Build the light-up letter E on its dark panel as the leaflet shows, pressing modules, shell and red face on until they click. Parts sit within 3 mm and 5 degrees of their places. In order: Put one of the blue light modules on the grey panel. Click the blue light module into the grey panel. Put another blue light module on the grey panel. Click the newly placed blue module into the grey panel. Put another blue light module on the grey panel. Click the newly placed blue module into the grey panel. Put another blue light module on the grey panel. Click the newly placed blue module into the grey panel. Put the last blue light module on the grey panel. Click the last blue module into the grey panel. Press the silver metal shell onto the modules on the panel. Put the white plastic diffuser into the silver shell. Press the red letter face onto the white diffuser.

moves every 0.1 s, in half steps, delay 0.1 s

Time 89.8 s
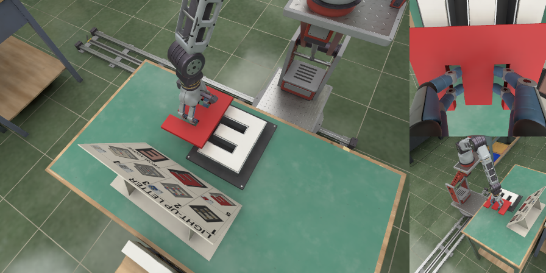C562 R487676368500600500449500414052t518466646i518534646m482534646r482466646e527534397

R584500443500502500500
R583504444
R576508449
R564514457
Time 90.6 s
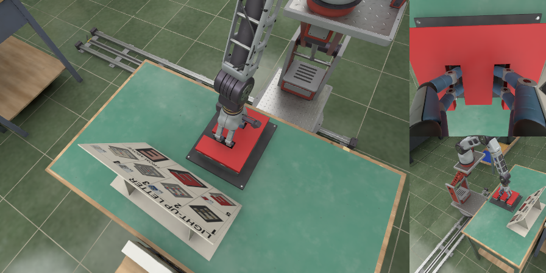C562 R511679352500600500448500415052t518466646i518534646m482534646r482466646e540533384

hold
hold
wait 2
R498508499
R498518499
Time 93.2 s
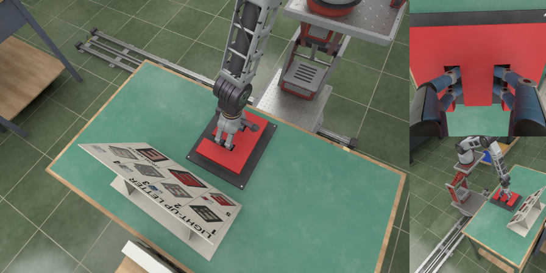C562 R510685351500600500448500415052t518466646i518533646m482533646r482466646e538538382

R502488501
hold
R500490500t500524493i500466489m500466489r500534489
hold
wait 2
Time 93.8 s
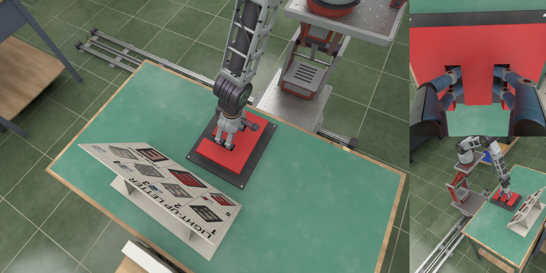C562 R510685351500600499448500415052t518466646i518534646m482534646r482466646e538537382

Rt500523493i500467489m500467489r500533489
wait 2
R500496500t500512497i500483496m500483496r500517496
R500500500t500501500i500499500m500499500r500501500
Rt500499500i500501500m500501500r500499500
hold
Rt500500499i500501500m500501500
R499496502t500499500r500499500
R496472505t500496500i500505500m500505500r500496500
R490446509502502501500t500491500i500508500m500508500r500491500
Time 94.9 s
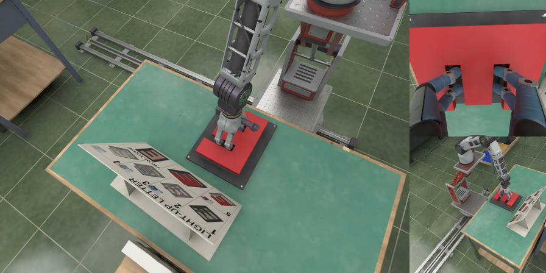C562 R510682352501600500448500415059t518462646i518537646m482537646r482463646e538536383

R474434525t500490500i500510500m500510500r500489500
R456432541t500490500i500510500m500510500r500490500
R447432552i500507500m500507500
R445436553
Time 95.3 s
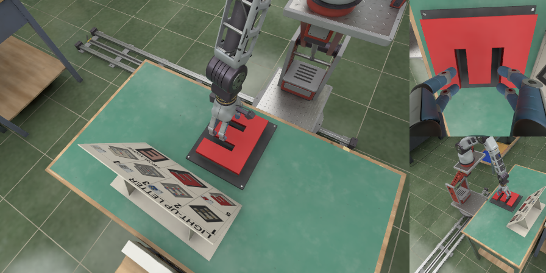C562 R503669358500600500447500415081t518451646i518548646m482548646r482452646e538525394

R445436553
R444436552r500499500
R448442547
R456452541
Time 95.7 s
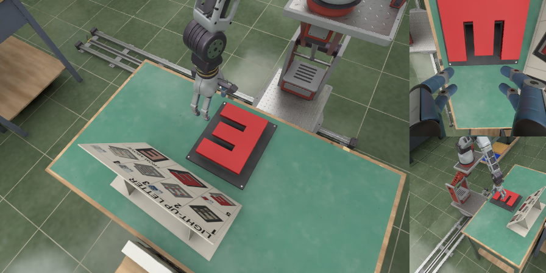C562 R490654371500600500447500415085t518449646i518550646m482550646r482450646e537517405

R474470525
hold
hold
R500500500
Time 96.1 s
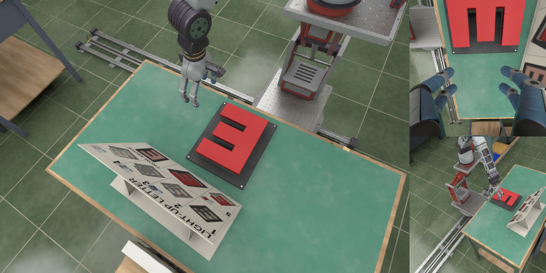C562 R487650375500600500447500415085t518449646i518550646m482550646r482450646e536515408

hold
hold
hold
hold
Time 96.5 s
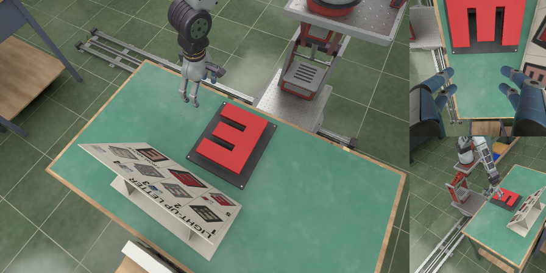C562 R487650375500600500447500415085t518449646i518550646m482550646r482450646e536515408

hold
hold
hold
